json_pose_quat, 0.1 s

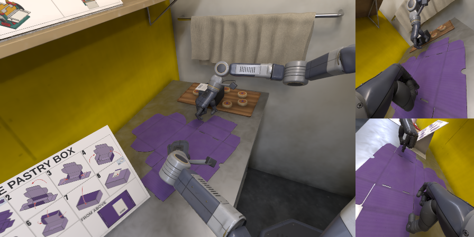R 601 -198 52, -4 3 -100, 50 87 1, 31, tips 16 15 107, 16 79 108, 6 44 74, -10 40 66, -22 39 60. L 577 77 56, 15 -27 -95, -46 83 -31, 0, tips 21 -44 80, 17 -47 124, 6 -43 75, -10 -40 66, -23 -38 60. Base. Camera 295 493 640, 45 -65 -61, -87 -49 -12
{"right": {"position": [0.601, -0.198, 0.052], "rotation": [0.023, -0.256, -0.966, -0.010], "gripper": 0.031, "thumb": [0.016, 0.015, 0.107], "index": [0.016, 0.079, 0.108], "middle": [0.006, 0.044, 0.074], "ring": [-0.010, 0.040, 0.066], "little": [-0.022, 0.039, 0.060]}, "left": {"position": [0.577, 0.077, 0.056], "rotation": [0.038, -0.244, 0.957, -0.153], "gripper": 0.000, "thumb": [0.021, -0.044, 0.080], "index": [0.017, -0.047, 0.124], "middle": [0.006, -0.043, 0.075], "ring": [-0.010, -0.040, 0.066], "little": [-0.023, -0.038, 0.060]}, "base": [0.000, 0.000, 0.000]}

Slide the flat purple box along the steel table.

{"right": {"position": [0.600, -0.205, 0.052], "rotation": [0.027, -0.332, -0.943, 0.006], "gripper": 0.030, "ring": [-0.010, 0.041, 0.065], "little": [-0.021, 0.039, 0.059]}, "left": {"position": [0.607, 0.091, 0.058], "rotation": [0.049, -0.320, 0.934, -0.150], "thumb": [0.021, -0.045, 0.080], "index": [0.017, -0.048, 0.125], "ring": [-0.010, -0.040, 0.067], "little": [-0.022, -0.039, 0.060]}}
